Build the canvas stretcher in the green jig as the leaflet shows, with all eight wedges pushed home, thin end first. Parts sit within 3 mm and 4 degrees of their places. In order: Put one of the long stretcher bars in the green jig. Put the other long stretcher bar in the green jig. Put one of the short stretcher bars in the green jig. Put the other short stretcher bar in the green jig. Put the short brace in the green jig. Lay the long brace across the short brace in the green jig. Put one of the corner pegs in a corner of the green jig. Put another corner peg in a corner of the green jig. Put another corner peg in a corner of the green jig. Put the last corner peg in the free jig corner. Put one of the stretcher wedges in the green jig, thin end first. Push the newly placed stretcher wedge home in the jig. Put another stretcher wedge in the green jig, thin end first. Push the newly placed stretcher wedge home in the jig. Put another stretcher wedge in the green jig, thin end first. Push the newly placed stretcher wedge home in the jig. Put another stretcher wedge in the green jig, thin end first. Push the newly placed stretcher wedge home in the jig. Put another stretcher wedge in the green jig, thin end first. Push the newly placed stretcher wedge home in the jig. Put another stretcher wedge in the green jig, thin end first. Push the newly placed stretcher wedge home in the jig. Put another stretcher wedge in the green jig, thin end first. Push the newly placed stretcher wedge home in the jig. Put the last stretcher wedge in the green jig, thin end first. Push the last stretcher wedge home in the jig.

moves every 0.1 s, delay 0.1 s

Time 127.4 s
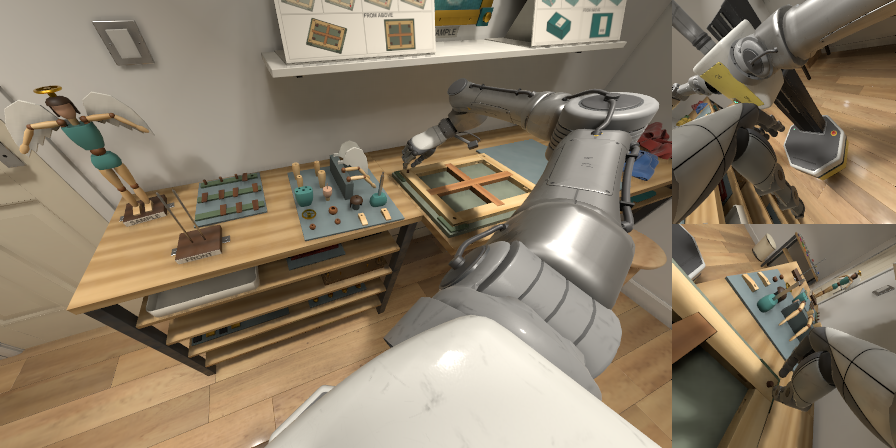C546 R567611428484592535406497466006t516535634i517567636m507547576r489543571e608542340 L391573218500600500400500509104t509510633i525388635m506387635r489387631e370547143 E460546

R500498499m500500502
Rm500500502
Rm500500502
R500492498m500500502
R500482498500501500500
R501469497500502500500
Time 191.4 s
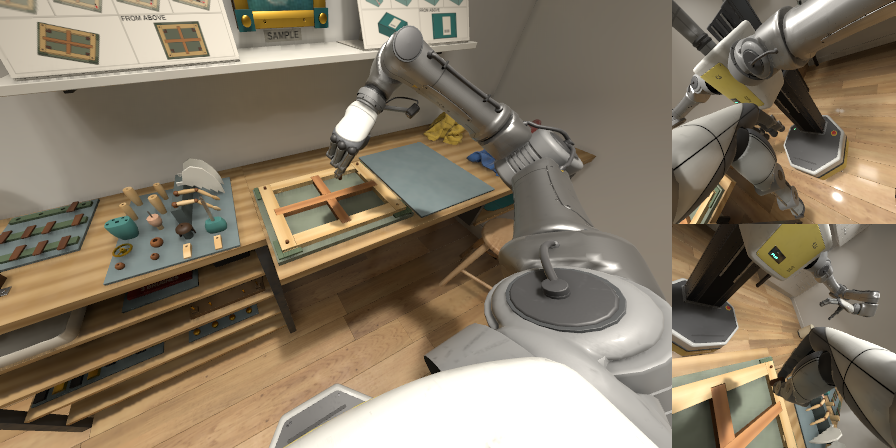C546 R506578366468594511456496410000t517541634i518562635m507549569r489546560e599560343 L392572244500600500405500532104t509510633i525388635m506387635r489387631e354547176 E474546

R558513517499489499500e517499488
R552526517499488499500e509506493
R544538517499488498500e506508495
R537544517499488498500e502504498
R532544515500489498500e500499500
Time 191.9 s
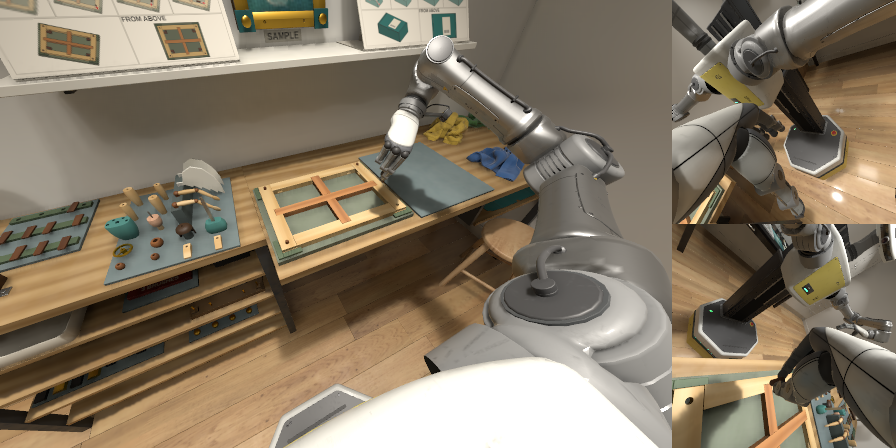C546 R534587375466594503475494403000t517541634i518562635m507549569r489546560e609559337 L392572244500600500405500532104t509510633i525388635m506387635r489387631e354547176 E474546

R529539513500491498500e498495502
R524533511500493498500e497498502
R519526509500494499500e495502504
R512521505501496499500
R507515502501498499500e498503501
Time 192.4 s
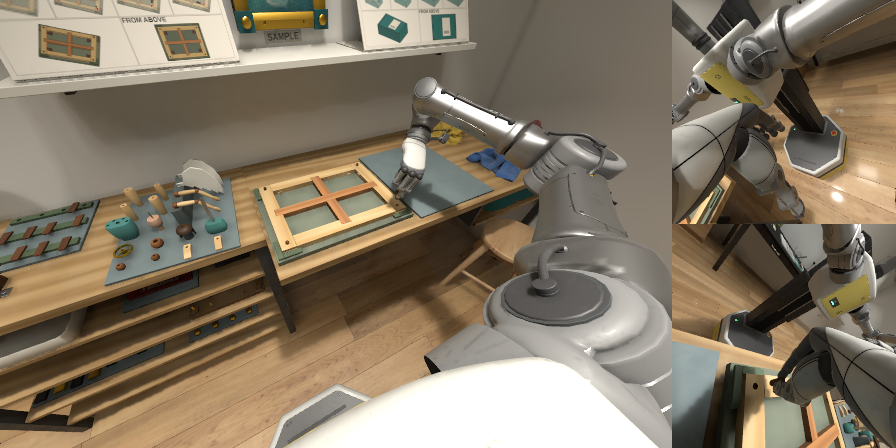C546 R548607382467594496490493401000t517541634i518562635m507549569r489546560e608559337 L392573244500600500405500532104t509510633i525388635m506387635r489387631e354547176 E474546

R503507500e498500501
R501502500e497498503
Re497501503
hold
hold
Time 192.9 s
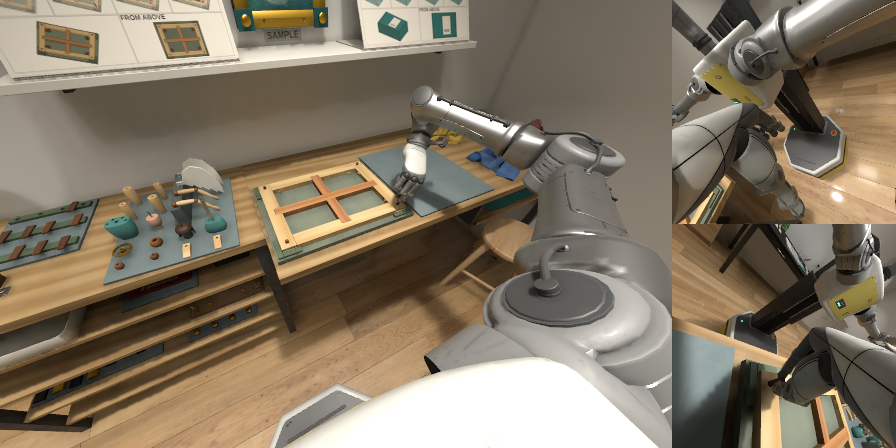C546 R550611383468595496492494401000t517541634i518562635m507549569r489546560e608559338 L392572244500600500405500532104t509510633i525388635m506387635r489387631e354546176 E474546

R500500498
R499500498500499499500
R499500499499499499500
R499499499
R499499499
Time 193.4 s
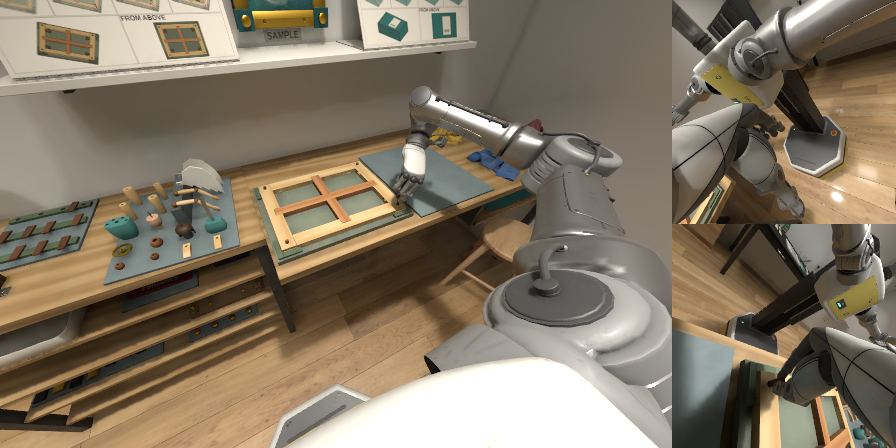C546 R549611383469595496493493400000t517541634i518562635m507549569r489546560e607560338 L392572244500600500405500532104t509510633i525388635m506387635r489387631e354546176 E474546

hold
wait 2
R501500499
R501501499
R500503499499500500500
R500504499
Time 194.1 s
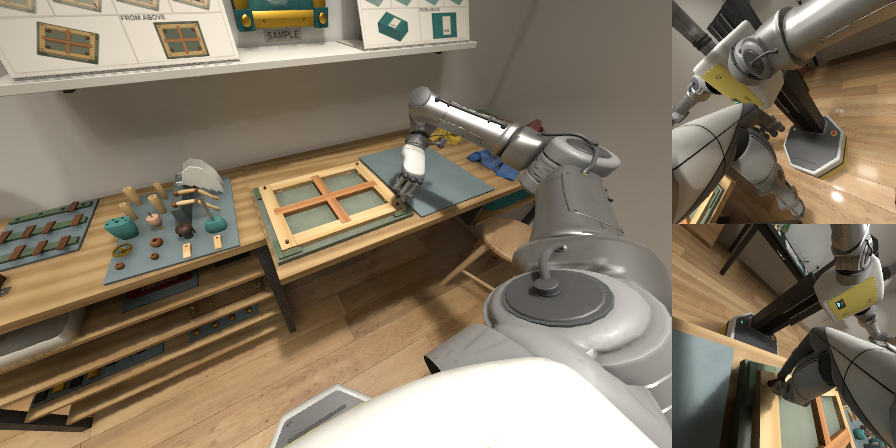C546 R549612382469595495493493401000t517541634i518562635m507549569r489546560e607560338 L392572244500600500405500532104t509510633i525388635m506387635r489387631e354546176 E474546

R500503499
R500502499
R500501499t502508498i501490497m500500499r500501500
R500501499
hold
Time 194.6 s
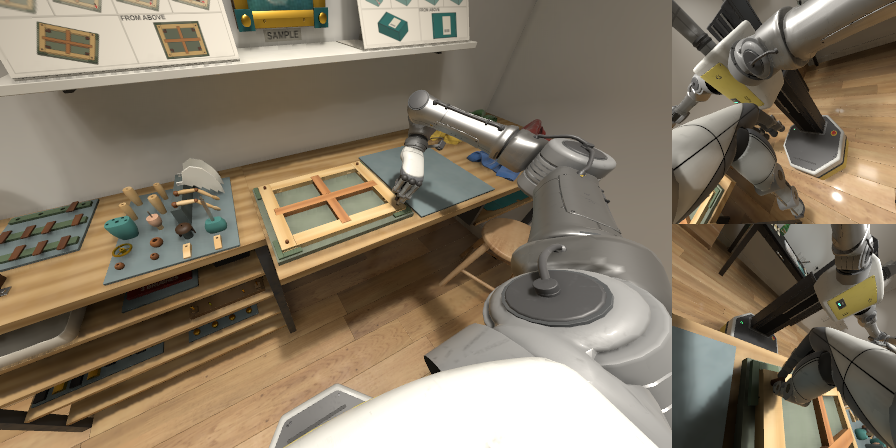C546 R549613382469595494493492401000t517541634i517562635m507549568r489546560e607561338 L392572244500600500405500532104t509510633i525388635m506387635r489387631e354546176 E474546

R501500499
hold
hold
R500499499t502507498i501494498
Rt500502499i500498499
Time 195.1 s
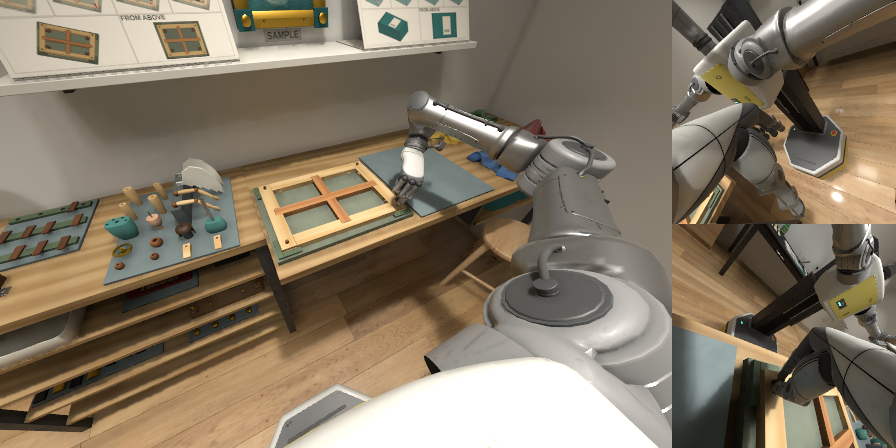C546 R549614382469595494493492401000t517540634i517561635m507549568r489546560e607561338 L392572244500600500405500532104t509510633i525388635m506387635r489387631e354546176 E474546

Rt500499500i500501500
hold
Rt500499500i500501500
Rt500499500
Rt500497500i500503500
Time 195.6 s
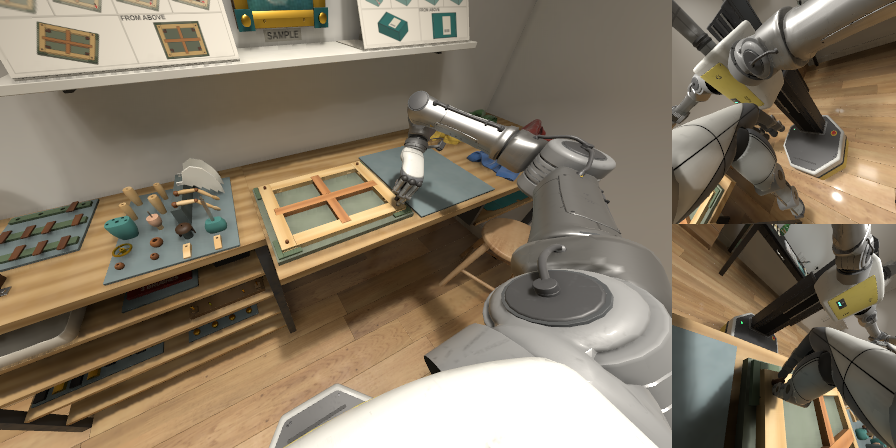C546 R549614382469595494493492401002t516538634i517563635m507549568r489546560e607561338 L392572244500600500405500532104t509510633i525388635m506387635r489387631e354546176 E474546

Rt499497500i499504500
Rt499497500i499503500m500499503r500499503
Rm500499505r500499506
Rm500497505r500499506
R500495499m499500506r500499506
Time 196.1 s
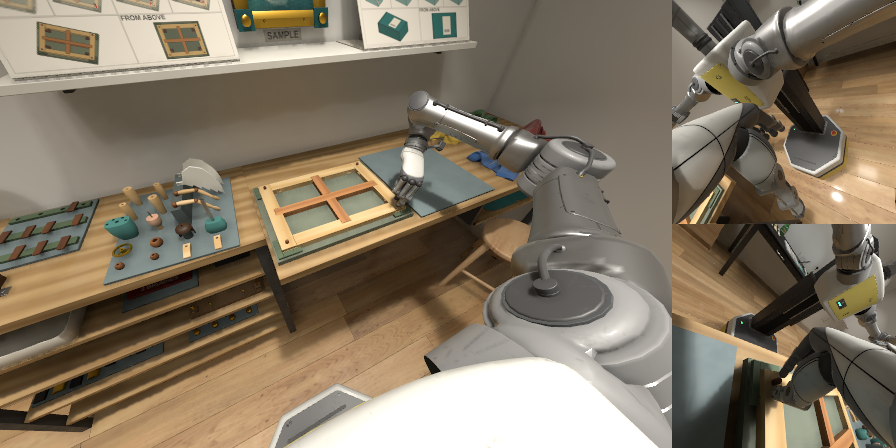C546 R549614382469595494493492401007t516534635i517567635m507547571r489545565e607561338 L392572244500600500405500532104t509510633i525388635m506387635r489387631e354546176 E474546

R500491499m499500504r500498505
R500489499m500500504
R501491499m500499503r500499502
R501494499m500500502r500500501
Rm500501502
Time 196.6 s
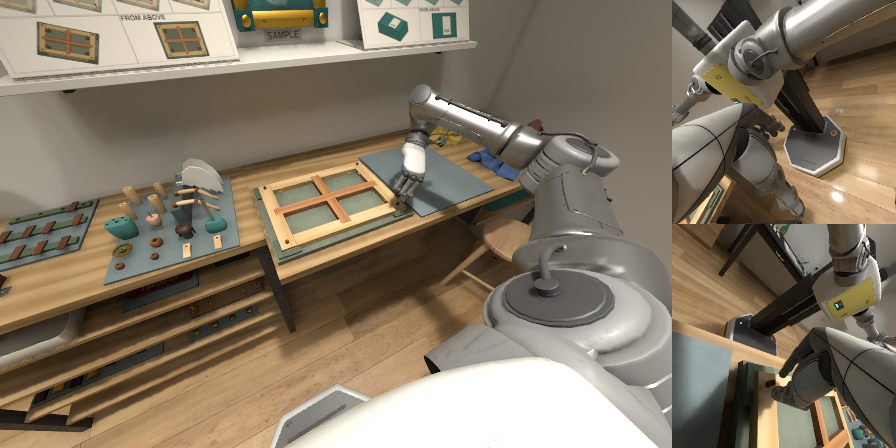C546 R549610382469595494493492401006t516534634i517567635m507546578r489543571e607560338 L392572244500600500405500532104t509510633i525388635m506387635r489387631e354546176 E474546

hold
Rm500501502
Rt500502500i500498500
Rt501506500i501495500
R501499499
R502499500t501505500i501495500
R503499500t501505500i500495500
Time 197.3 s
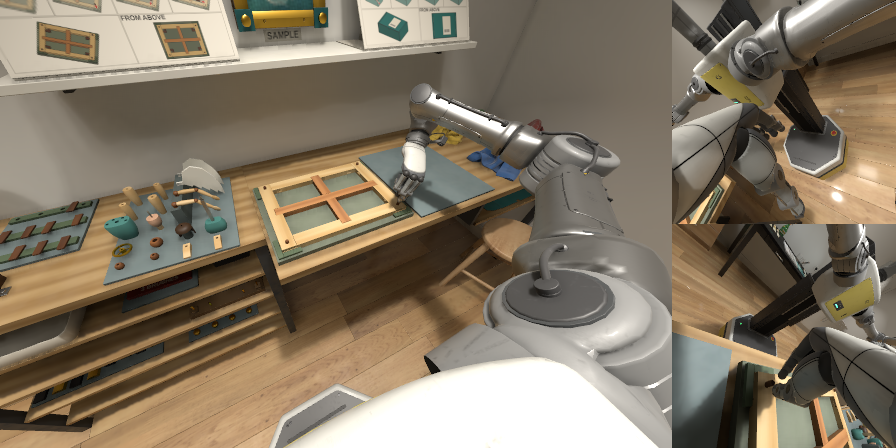C546 R549610382469595494493492401000t517539635i517563636m507547580r489543571e607559338 L392572244500600500405500532104t509510633i525388635m506387635r489387631e354546176 E474546

Rt501505500i500495500
R502500499t501505500i501495500
R501501499t501504499i501495499m500500499
R501502499t501509497i502490497m500500497r500500497
R500503499t501508497i501492497m500500496
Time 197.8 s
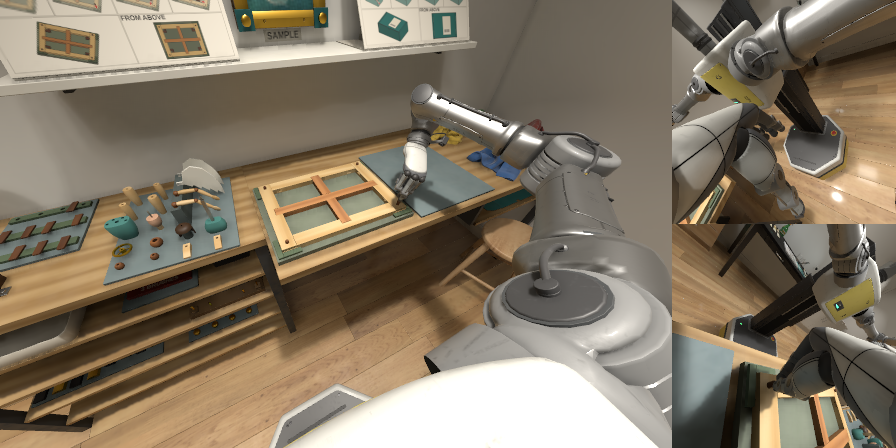C546 R550610383469595494493492401000t517544635i518557636m507547580r489543571e607559338 L392572244500600500405500532104t509510633i525388635m506387635r489387631e354546176 E474546

R500503499t501505498i501494498m500500496r500500497
R500502499m500500497r500500497
R499501499t501507498i501493498m500500497r500501498
R498500500t501511497i501490496m500500497r500501497
Rt501512497i501488496m500500497r500501497
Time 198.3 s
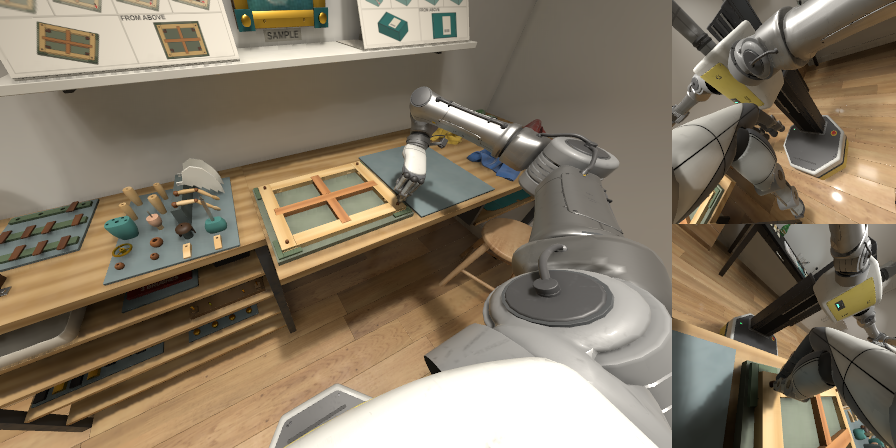C546 R550612383469595494493492401000t518544634i518557636m507547574r489544566e607560338 L392572244500600500405500532104t509510633i525388635m506387635r489387631e354546176 E474546

R499500499t501511496i502489496m500500497r500501497
R500502498t501510497i502490497m500500497r500501497
Rt501505499i501496499m500501499r500501499
Rt501502499i499500500m500500504r500499504
Rt501504499i500498500m500499507r500498506
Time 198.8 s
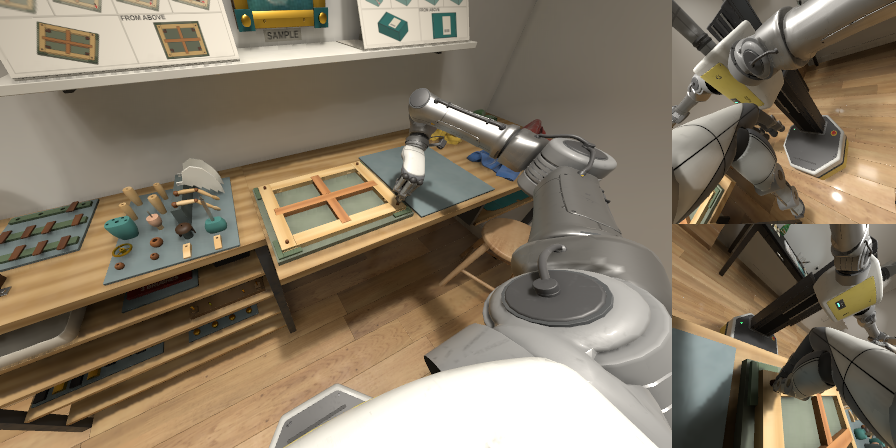C546 R549612383469595494493492401000t517544635i518555636m507548570r489546562e607561338 L392572244500600500405500532104t509510633i525388635m506387635r489387631e354546176 E474546

Rt501505499i501496499r500499505
Rt501506498i501494498
Rt501505498i501495498
R501500499t501504499i501496499
R501502498t501506498i501495498
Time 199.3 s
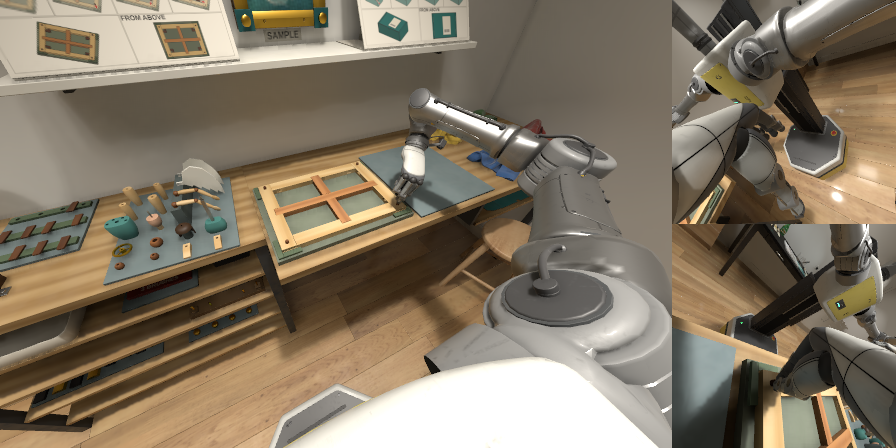C546 R549612383469595494493492401000t517544635i518557636m507547577r489544568e607561338 L392572244500600500405500532104t509510633i525388635m506387635r489387631e354546176 E474546

R501502498m500501498r500500499
R500501498t501504498i500495498
R500497499t502508497i501491497m500500498r500500498
R500492499t501506498i501494498m500500498r500501497
R501489499
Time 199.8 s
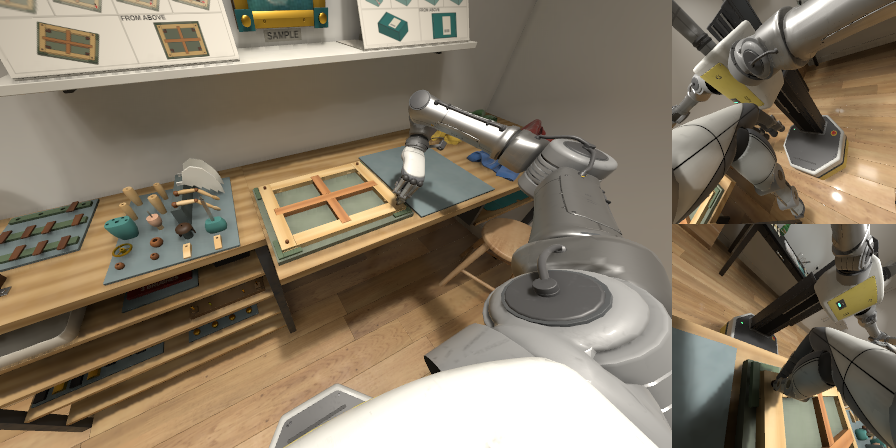C546 R550613382469595494493492401000t518545634i518557636m507547575r489544567e607561338 L392572244500600500405500532104t509510633i525388635m506387635r489387631e354546176 E474546

R501489499t501507498i501492498
R500493499t501508498i501491497m500500499r500500499
Rt501509498i501490497m500500498r500500498
Rt501511497i502490497m500500497r500501498
Rt501510497m500500497r500501498
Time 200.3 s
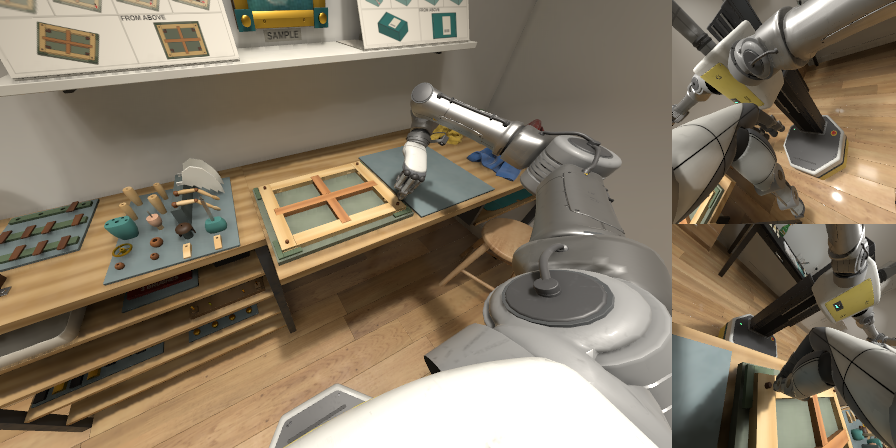C546 R550609382469595494493492401000t517545635i518556636m507547572r489545564e607559338 L392572244500600500405500532104t509510633i525388635m506387635r489387631e354546176 E474546

Rt501506498i501494498m500501500r499500500
Rt501503499i500497499m500500503r500499502
Ri500497499m500499505r500498504
Rm500499504r500499504
Rt501504498
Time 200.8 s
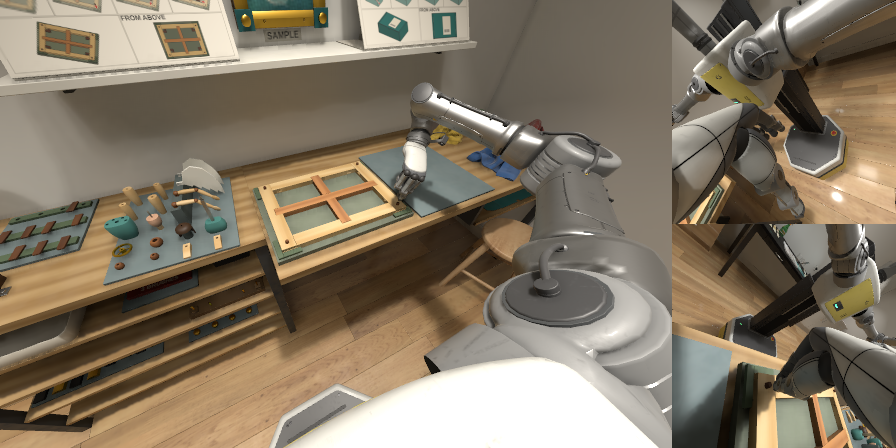C546 R550609382469595494493492401000t517544635i518557636m507547574r489544565e607559338 L392572244500600500405500532104t509510633i525388635m506387635r489387631e354546176 E474546

Rm500500501
Rt501505498i501495498
R500498499m500500499r500500499
R498492495
R495485489
R489477479r500500499
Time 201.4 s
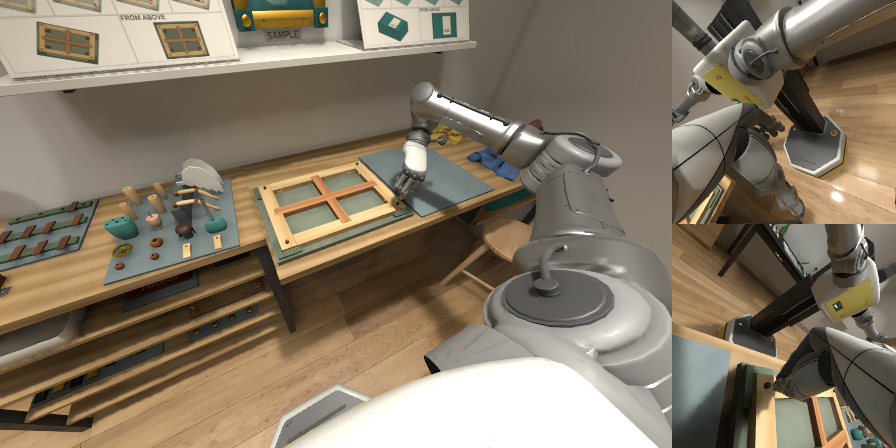C546 R549608382469595494493492401000t518544634i518557636m507547575r489544566e608559338 L392572244500600500405500532104t509510633i525388635m506387635r489387631e354546176 E474546

R484472470m500500499e510482493
R480467463t501504499
R477465459500500500500t501504498i501496499
R477466460
R479469463
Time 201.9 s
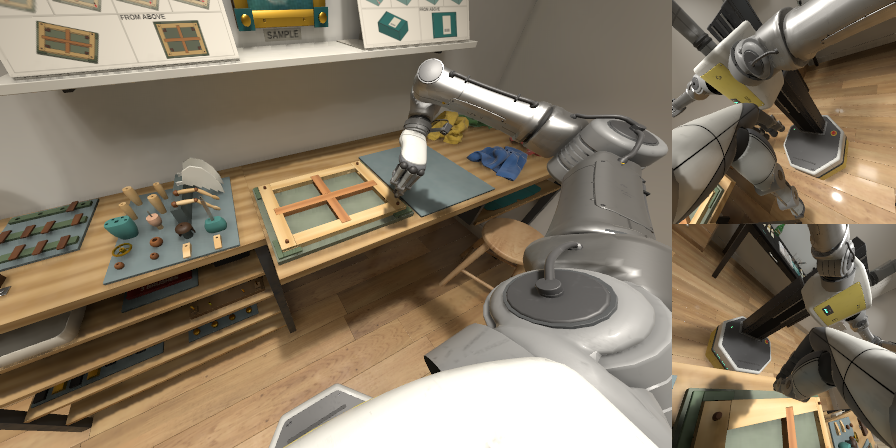C546 R540594367469595496493493401000t518544634i518557636m507547574r489544565e613550333 L392572244500600500405500532104t509510633i525388635m506387635r489387631e354546176 E474546

R483473469
R486478474
R490483480
R493488486t501504499
R496493492
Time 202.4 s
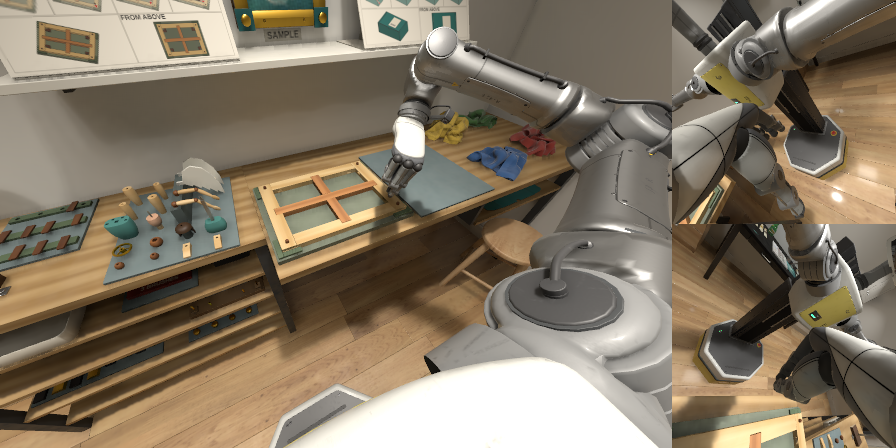C546 R532581352470595496493493401000t518544634i519557636m507547574r489544565e615543332 L392572244500600500405500532104t509510633i525388635m506387635r489387631e354546176 E474546

hold
Rt501504499
hold
Rt501503499
R500500500500501500500i500497499
R499502502501503499500e499498501
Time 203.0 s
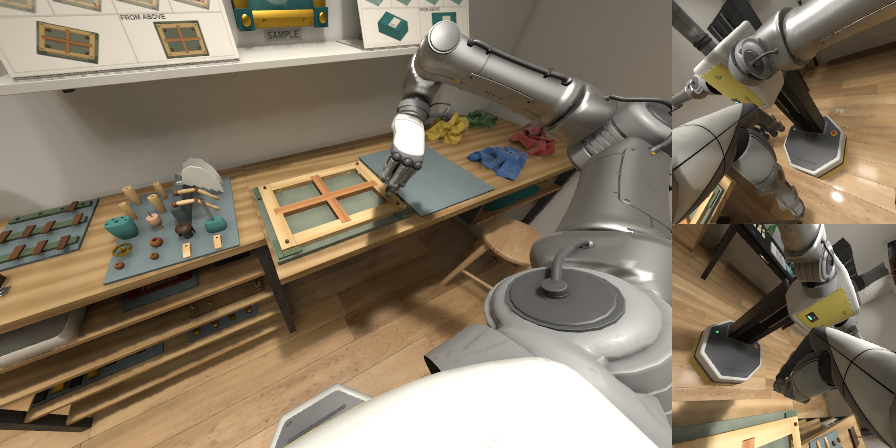C546 R531579350469595495493492401000t517544634i519557636m507547574r489544565e615543331 L392572244500600500405500532104t509510633i525388635m506387635r489387631e354546176 E474546

R497504506502506499500e500497500
R495506510504509499500e501498499
R494509513505513498500e501496498
R493511517506517498500e501495498
R492512522507520499500e502495497
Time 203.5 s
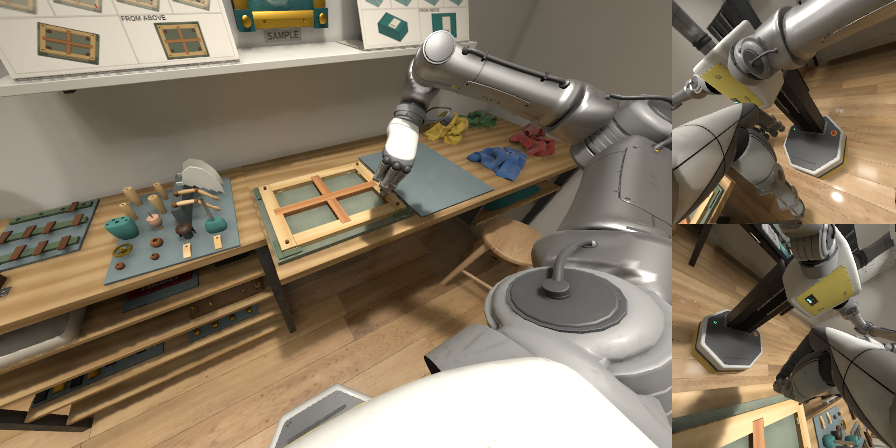C546 R528583355472596505477498403000t517544634i518557636m507547574r489544565e615542331 L392572244500600500405500532104t509510633i525388635m506387635r489387631e354546176 E474546

R491514526509521500500e503497497
R491514529510523501500e503494496
R491513532512524502500e505494494
R492511535513525504500e505492493
R492508536514524507500e506491492
